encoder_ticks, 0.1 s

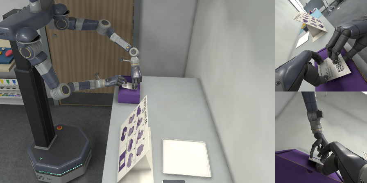R joints 5 32 -89 60 102 54 -45, 549 114 909, 74 38 -55, 58 4 81, 20, tips 15 27 124, 24 62 125, 6 62 125, -10 41 65, -22 39 59. L joints 24 75 -109 40 -45 49 105, 621 128 897, 1 -1 -100, -34 94 -1, 46, tips 15 -16 124, 24 -77 126, 7 -76 125, -10 -40 66, -22 -39 60. Torso joints 675. Base. Camera 889 -1411 2001, -12 79 -60, 98 18 4
2110,2408,1034,2732,3207,2665,1531,20,15,27,124,24,62,125,6,62,125,-10,41,65,-22,39,59,2318,2905,805,2506,1533,2601,3245,46,15,-16,124,24,-77,126,7,-76,125,-10,-40,66,-22,-39,60,675,0,0,2048

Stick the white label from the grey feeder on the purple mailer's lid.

2111,2406,1033,2735,3208,2664,1528,19,16,28,125,24,62,125,6,62,125,-10,40,66,-21,39,59,2310,2896,805,2490,1533,2605,3237,44,14,-19,124,24,-79,126,6,-79,126,-10,-40,66,-21,-39,60,674,0,0,2048
